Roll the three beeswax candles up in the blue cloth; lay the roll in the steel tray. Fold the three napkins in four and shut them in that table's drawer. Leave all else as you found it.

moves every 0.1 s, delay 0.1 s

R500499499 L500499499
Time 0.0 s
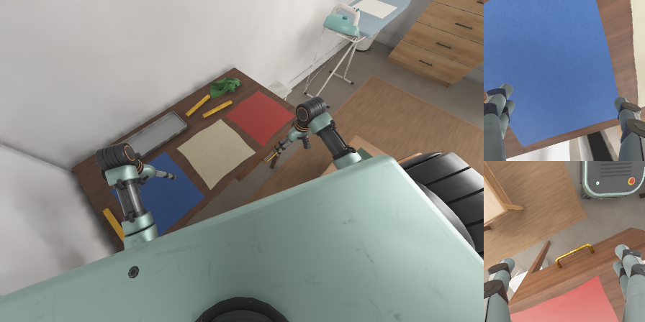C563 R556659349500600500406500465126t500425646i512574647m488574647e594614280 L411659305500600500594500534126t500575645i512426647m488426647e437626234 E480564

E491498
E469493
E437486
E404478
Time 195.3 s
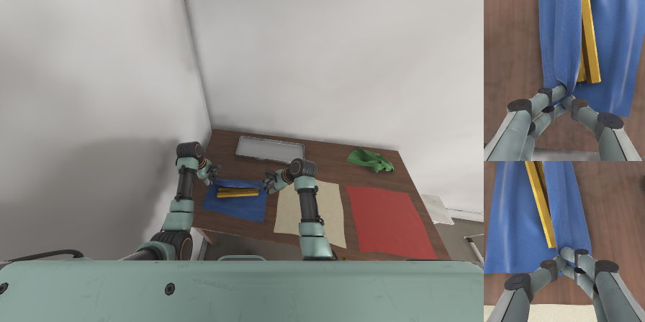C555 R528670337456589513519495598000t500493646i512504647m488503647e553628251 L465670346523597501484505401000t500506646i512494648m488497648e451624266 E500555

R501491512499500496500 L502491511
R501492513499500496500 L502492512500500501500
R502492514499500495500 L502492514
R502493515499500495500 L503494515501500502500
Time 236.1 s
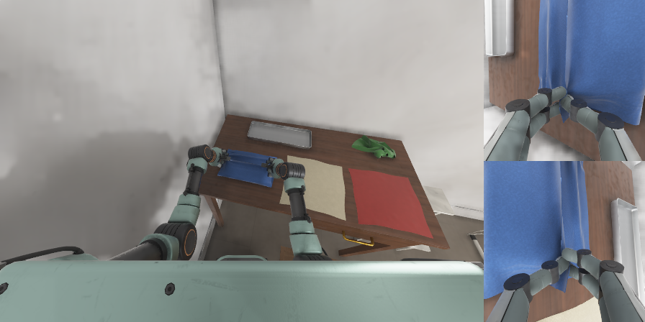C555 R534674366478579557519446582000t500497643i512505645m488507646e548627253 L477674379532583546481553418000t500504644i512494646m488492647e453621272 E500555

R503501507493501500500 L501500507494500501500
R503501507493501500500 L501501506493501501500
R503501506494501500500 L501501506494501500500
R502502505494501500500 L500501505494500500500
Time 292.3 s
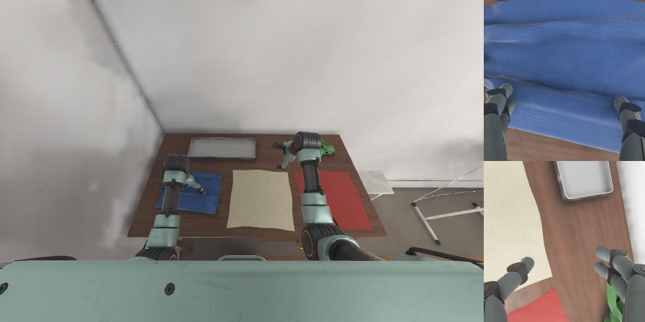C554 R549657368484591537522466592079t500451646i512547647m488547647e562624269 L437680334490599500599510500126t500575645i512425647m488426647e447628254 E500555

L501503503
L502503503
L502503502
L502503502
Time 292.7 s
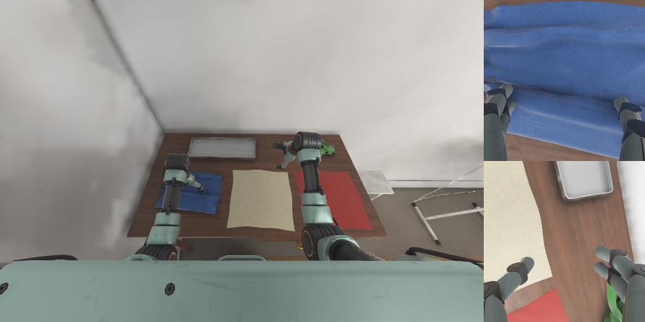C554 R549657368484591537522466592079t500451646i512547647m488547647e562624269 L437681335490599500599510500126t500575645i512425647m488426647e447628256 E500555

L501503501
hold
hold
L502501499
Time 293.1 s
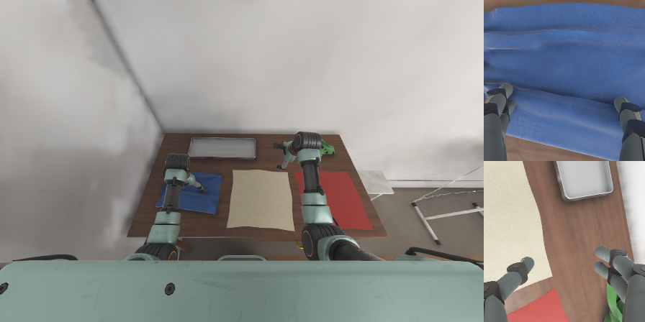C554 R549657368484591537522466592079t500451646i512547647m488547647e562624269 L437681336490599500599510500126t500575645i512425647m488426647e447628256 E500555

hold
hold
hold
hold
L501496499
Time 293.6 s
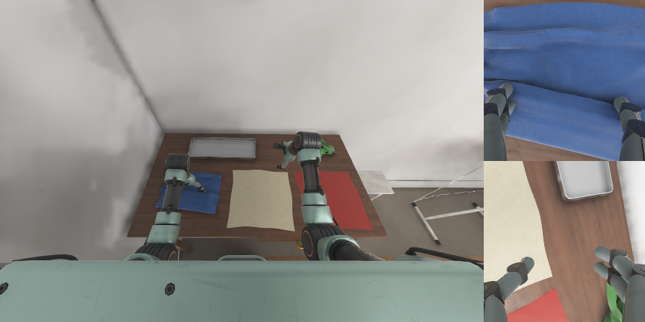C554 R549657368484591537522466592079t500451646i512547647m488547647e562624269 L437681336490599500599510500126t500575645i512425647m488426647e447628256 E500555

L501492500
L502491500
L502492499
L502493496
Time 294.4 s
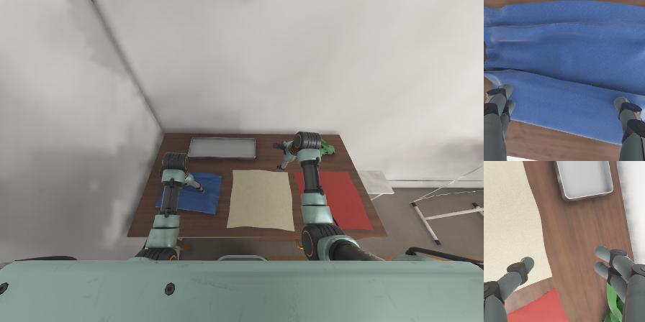C554 R549657368484591537522466592079t500451646i512547647m488547647e562624269 L437675331490599500599510500126t500575645i512425647m488426647e447629252 E500555

L502502490
L502504491
L503504491
L503503492
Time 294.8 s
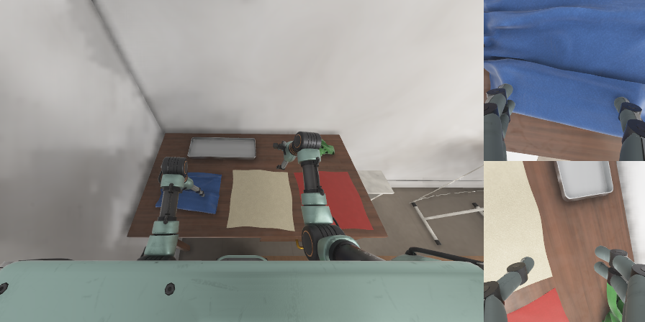C555 R549657368484592537522466592079t500451646i512547647m488547647e562624269 L437676327490599500599510500126t500575645i512425647m488426647e448629248 E500555

L502503493
hold
L502502499
hold
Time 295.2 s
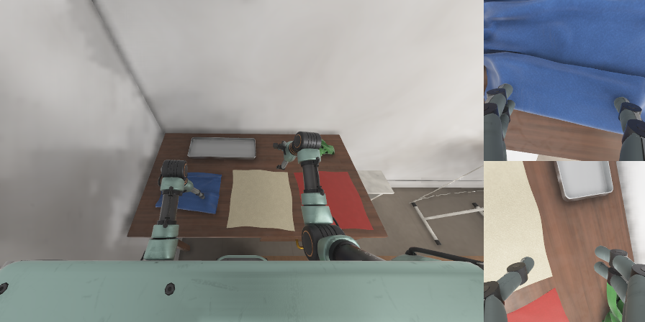C554 R549657368484591537522466592079t500451646i512547647m488547647e562624269 L437677326490599500599510500126t500575645i512425647m488426647e448630247 E500555

hold
hold
L502502499
L502504499
L501505499
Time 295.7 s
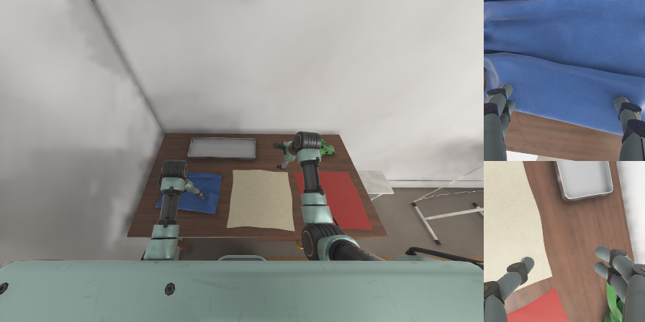C554 R549657368484591537522466592079t500451646i512547647m488547647e562624269 L438678326490599500599510500126t500575645i512425647m488426647e448630247 E500555

hold
L501503499
Lt500499501
L502502501
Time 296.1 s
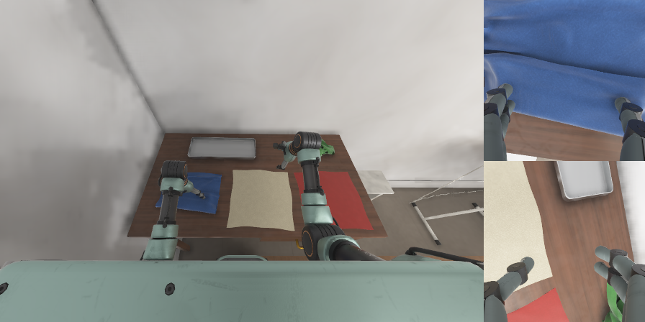C554 R549657368484591537522466592079t500451646i512547647m488547647e562624269 L437678326491600500600509500126t500576645i512425647m488426647e447630247 E500555

L502502502
L502502503
L501502504t500498501
L501502504
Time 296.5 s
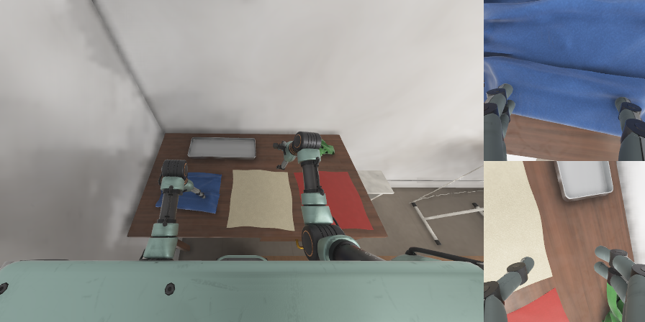C554 R549657368484591537522466592079t500451646i512547647m488547647e562624269 L437678328491600500600509500126t500576645i512425647m488426647e447629249 E500555

L501503503
L502502503t500497501
L501502503
L501503504
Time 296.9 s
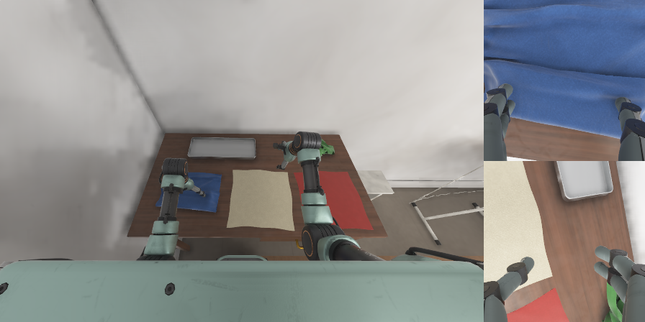C554 R549657368484591537522466592079t500451646i512547647m488547647e562624269 L437678329491600500600509500126t500576645i512425647m488426647e447629250 E500555

L501503504t500496502
L501503503
L501503503
L501503503
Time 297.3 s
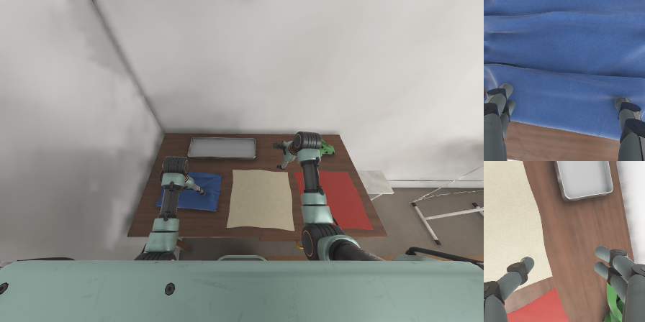C554 R549657368484591537522466592079t500451646i512547647m488547647e562624269 L438678331491600500600509500126t500576645i512425647m488426647e447629252 E500555

L501503503t500496501
L501503503
L501503503t500496501
L501503503
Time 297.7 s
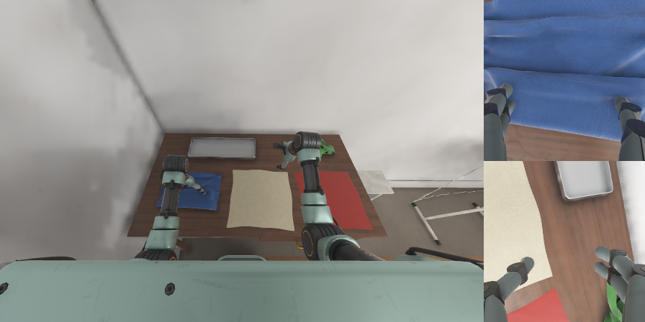C554 R549657368484591537522466592079t500451646i512547647m488547647e562624269 L438678333491600500600509500126t500576645i512425647m488426647e447629253 E500555

L501503503t500496502
L501503503
L501503503t500496502
L501504503
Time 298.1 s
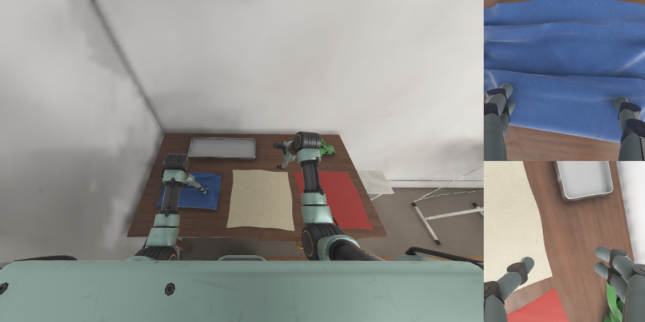C554 R549657368484591537522466592079t500451646i512547647m488547647e562624269 L438678334491600500600509500126t500575646i512425647m488426647e447628255 E500555

L501504502
L500504501
Lt500496501
hold
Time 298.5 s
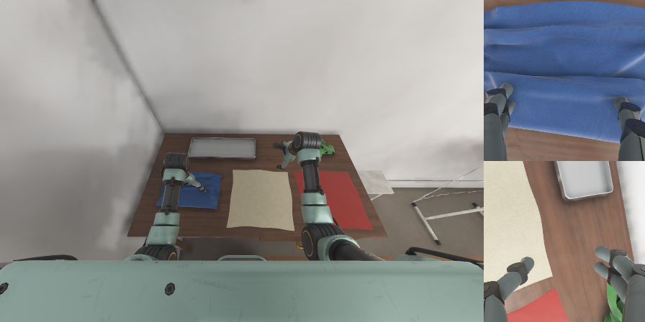C554 R549657368484591537522466592079t500451646i512547647m488547647e562624269 L438679335492600500600508499126t500576645i512425647m488426647e447628256 E500555

hold
L501499500t500495502
L501499500499499504500
L502498500t500498501
L501496499500500503500t500501500
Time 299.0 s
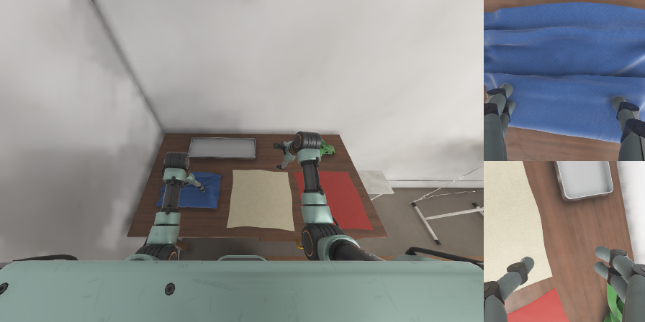C555 R549657368484592537522466592079t500451646i512547647m488547647e562624269 L438678335489599499599511500126t500571647i512425647m488426647e448628256 E500555

L496496497
L490497496t500503499
L484498495
L481499495
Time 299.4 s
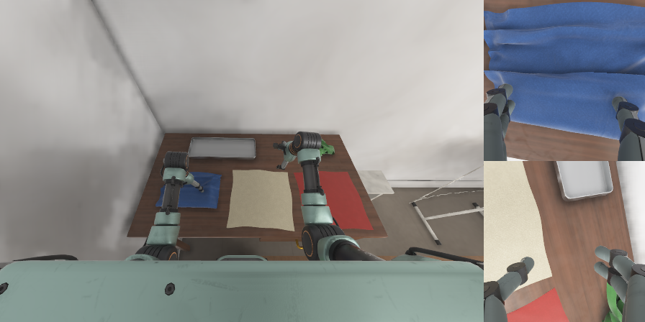C554 R549657368484591537522466592079t500451646i512547647m488547647e562624269 L433676334487599500599513500126t500574646i512425647m488426647e444628255 E500555

L482500496
L486501496
L488503496
L489503497
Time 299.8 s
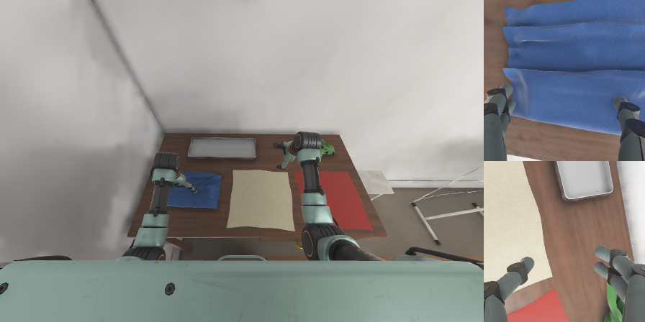C554 R549657368484592537522466592079t500451646i512547647m488547647e562624269 L426676332488599500599512500126t500575646i512425647m488426647e437628253 E500555

L490503497
L493503498
L497503498
hold
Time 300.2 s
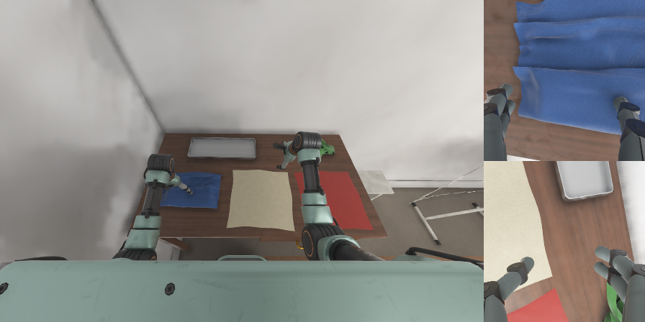C554 R549657368484591537522466592079t500451646i512547647m488547647e563624269 L422677332488599500599512500126t500575646i512425647m488426647e433628253 E500555

hold
L502500500
hold
L502502499500500499500
L502504499500500498500
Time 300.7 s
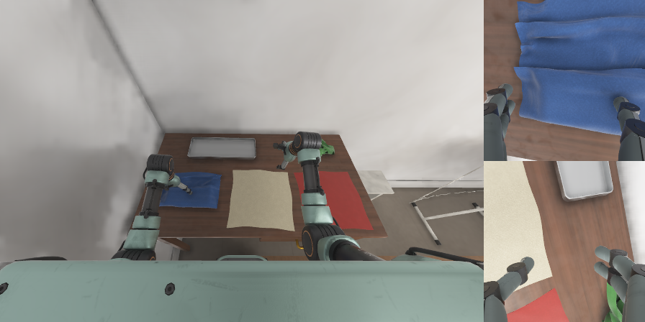C554 R549657368484592537522466592079t500451646i512547647m488547647e562624269 L422678332488599500599512500126t500575646i512425647m488426647e433628253 E500555

hold
L501502500
L502502500
L502502500
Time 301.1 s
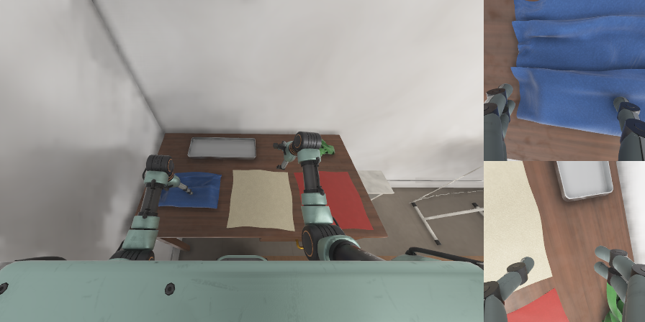C554 R549657368484591537522466592079t500451646i512547647m488547647e562624269 L422679332489599500599511500126t500575646i512425647m488426647e432627253 E500555

L502502501
L501502503
L501502504
L501502504
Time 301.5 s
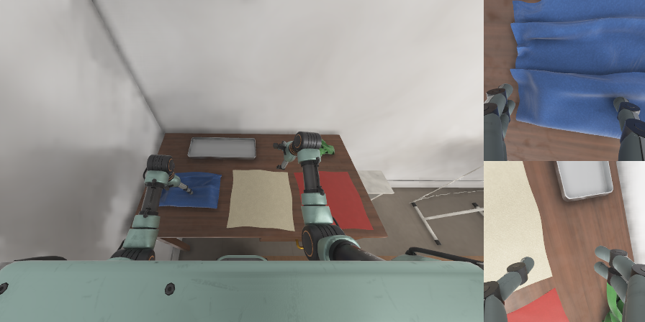C554 R549657368484591537522466592079t500451646i512547647m488547647e562624269 L422679333489599500599511500126t500575646i512425647m488426647e432627254 E500555

L502502504
L502502505
L502501505t500501500
L502501504
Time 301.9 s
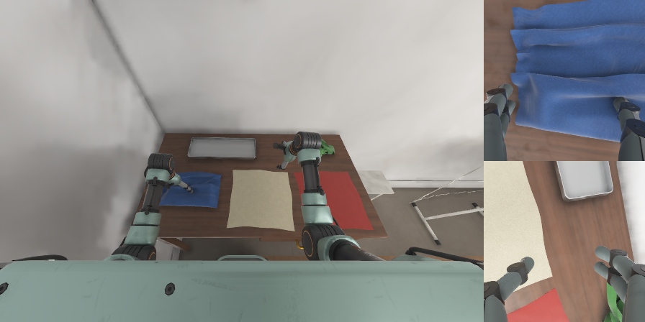C554 R549657368484591537522466592079t500451646i512547647m488547647e562624269 L422680335489599500599511500126t500575646i512425647m488426647e433627256 E500555

L501502504
L501502504
L502502504
L502502504
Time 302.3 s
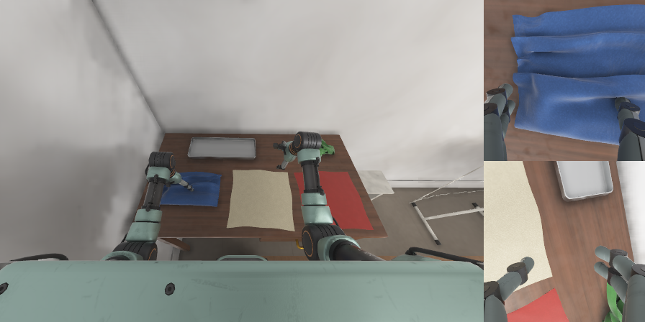C554 R549657368484591537522466592079t500451646i512547647m488547647e562624269 L422680337489599500599511500126t500576646i512425647m488426647e433626258 E500555

L502502504t500499500
L501502504t500499499
L501502504
L501502503
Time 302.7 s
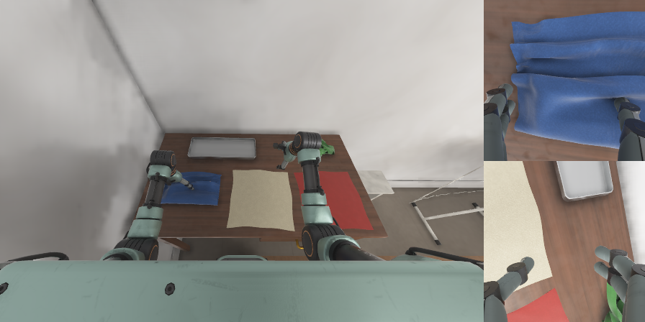C554 R549657368484591537522466592079t500451646i512547647m488547647e562624269 L422681340489599500599511500126t500575645i512425647m488426647e434626260 E500555

L502502503
L502502504
L502503504t500500501
L501503503
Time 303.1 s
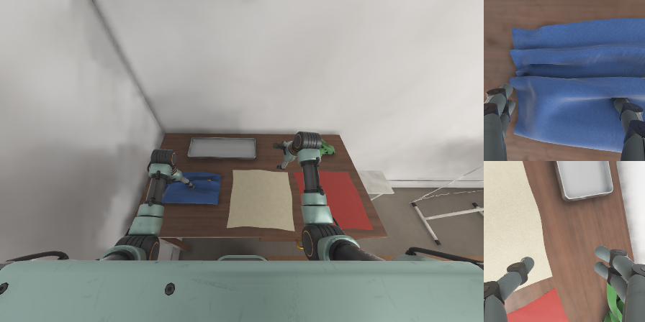C554 R549657368484591537522466592079t500451646i512547647m488547647e562624269 L422682341489599500599511500126t500575645i512425647m488426647e434625262 E500555

L501503503
L501503504
L501503504
L501503503
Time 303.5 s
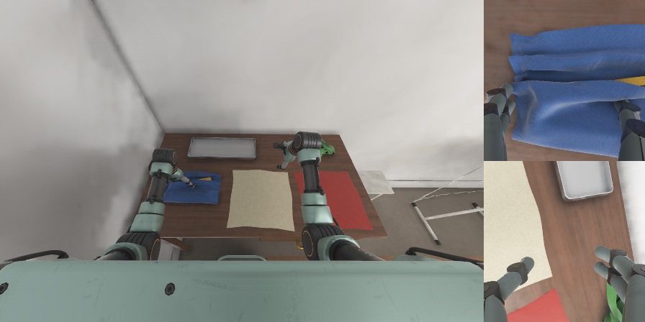C554 R549657368484591537522466592079t500451646i512547647m488547647e562624269 L422683343490599500599510500126t500575645i512425647m488426647e435625264 E500555

hold
hold
Lt500499501
hold
L501500499500500500500t500498501
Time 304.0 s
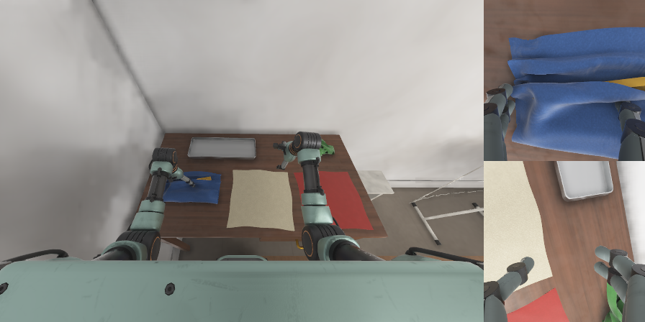C554 R549657368484591537522466592079t500451646i512547647m488547647e562624269 L422683344490600500600510500126t500576646i512425647m488426647e434625265 E500555

L502499499500500501500
L502498499t500498500
L502495498
L502493497501499501500
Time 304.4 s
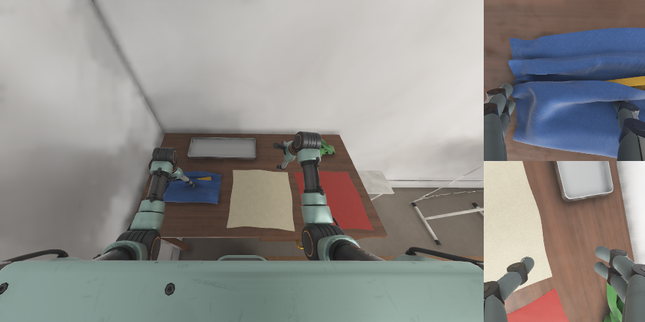C555 R549657368484592537522466592079t500451646i512547647m488547647e562624269 L422682344490599500599510500126t500574646i512425647m488426647e434625264 E500555

L502493497t500501500
L502494497
L501493495
L500493492
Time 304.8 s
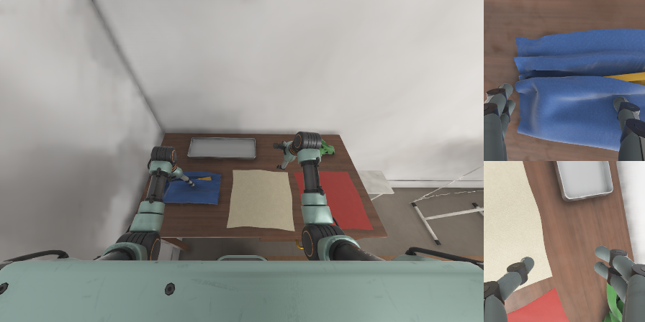C554 R549657368484591537522466592079t500451646i512547647m488547647e562624269 L422679343489599500599511501126t500575646i512425647m488426647e434625263 E500555

L500494489
L501495487
L501498488
L501500489
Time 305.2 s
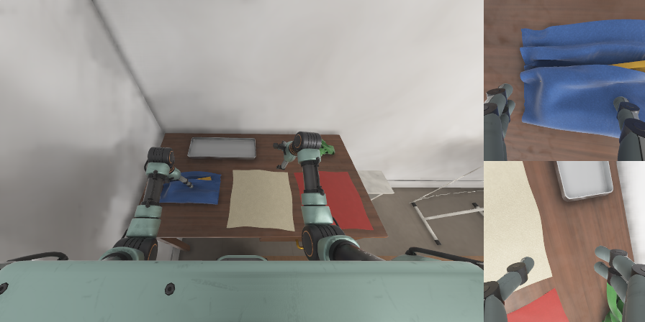C555 R549657368484592537522466592079t500451646i512547647m488547647e562624269 L421676338489599500599511501126t500575646i512425647m488426647e433626258 E500555

L501502490
L500503491
L500503492
L501503493
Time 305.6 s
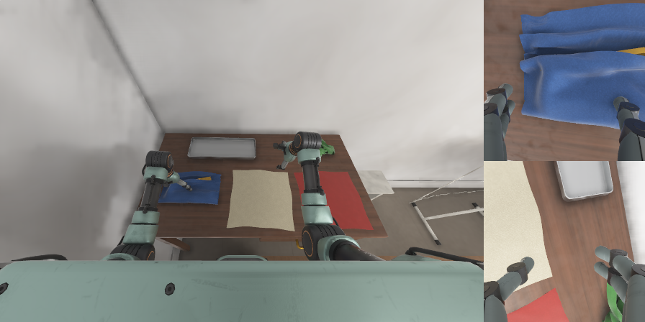C555 R549657368484592537522466592079t500451646i512547647m488547647e562624269 L421677334489599500599511501126t500575646i512425647m488426647e431627255 E500555

L502502495
hold
L502501499t500500499
hold
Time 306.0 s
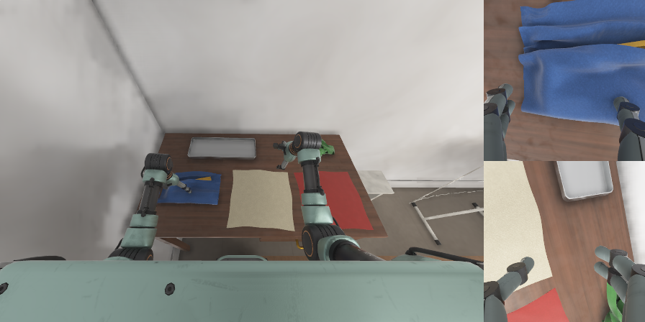C554 R549657368484591537522466592079t500451646i512547647m488547647e562624269 L421677333489599500599511501126t500575646i512425647m488426647e431627254 E500555

Lt500501499
L502502499500501501500
L502504499
L502504499500501500500
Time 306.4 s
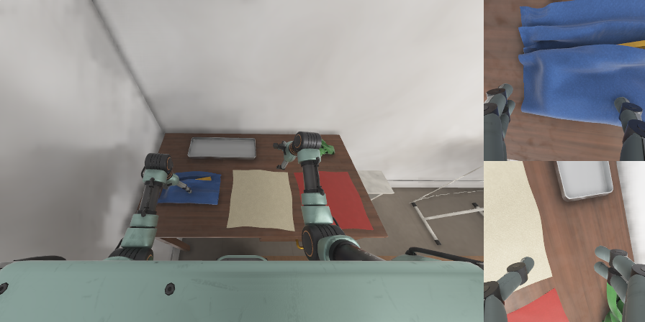C554 R549657368484591537522466592079t500451646i512547647m488547647e562624269 L421678333489599500599511500126t500576645i512425647m488426647e432627254 E500555

Lt500500501
hold
L501502498t500499501
L501502496t500498501
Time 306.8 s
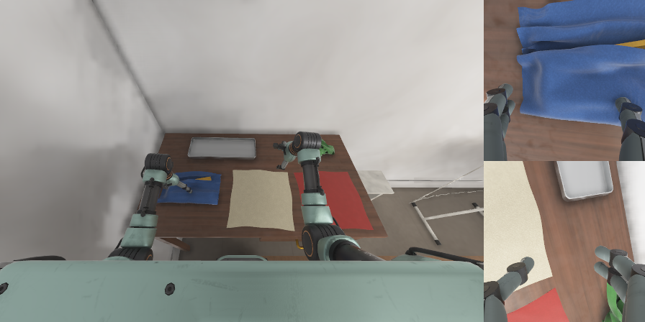C554 R549657368484592537522466592079t500451646i512547647m488547647e562624269 L421678333490600501600510499126t500577645i512425647m488426647e431627254 E500555

L502502494
L501502493
L501502493t500497501
L501502494
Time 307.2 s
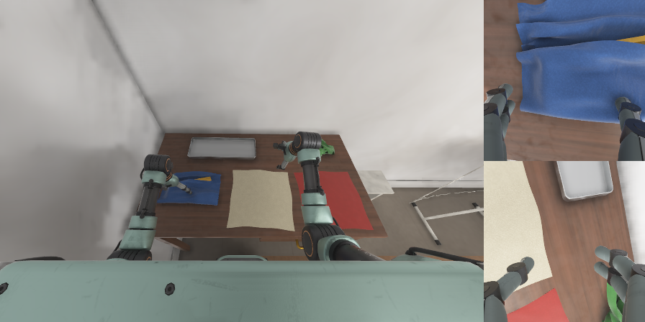C554 R549657368484591537522466592079t500451646i512547647m488547647e562624269 L421678332490600501600510500126t500576645i512425647m488426647e430627252 E500555

L501502494
L501502493
L501502493
L501502493
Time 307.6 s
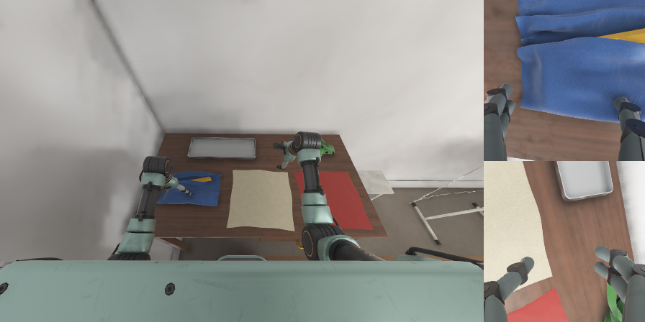C554 R549657368484591537522466592079t500451646i512547647m488547647e562624269 L421678329490600501600510499126t500575645i512425647m488426647e430628250 E500555

L501501494t500498501
L501501494
L501501494
L501502494
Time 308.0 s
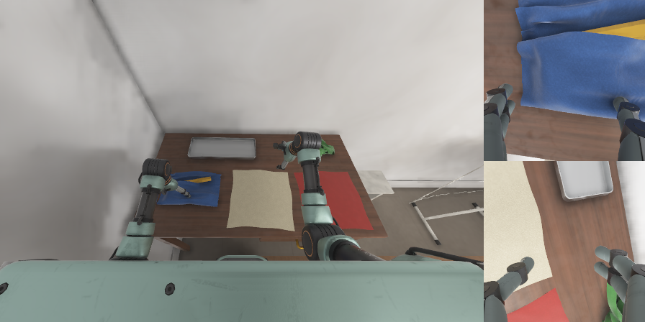C554 R549657368484592537522466592079t500451646i512547647m488547647e562624269 L421678327489599500599511499126t500574646i512425647m488426647e430628247 E500555

L502502494
L502501494
L502501494t500500499
L501502494t500501499
